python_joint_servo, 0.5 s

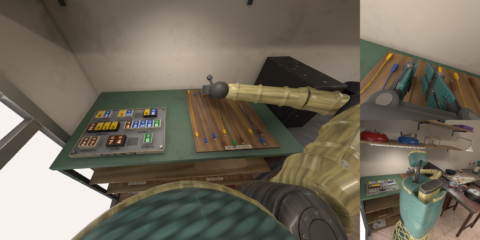R joints 114 81 61 128 30 64 82, 724 -472 81, 83 -26 -50, -30 -95 0, 22. Torso joints 497. Base. Head -22 46. Camera 125 -31 526, 64 -26 -72, -38 -93 0
arm.servo_j([1.992, 1.420, 1.056, 2.242, 0.516, 1.117, 1.433])
arm.gripper.move(0.022)
torso.move(0.497)
base.move(0.000, 0.000, 0.000)
head.move(-0.387, 0.804)

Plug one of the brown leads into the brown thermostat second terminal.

arm.servo_j([1.976, 1.418, 1.043, 2.234, 0.489, 1.095, 1.448])
head.move(-0.385, 0.804)
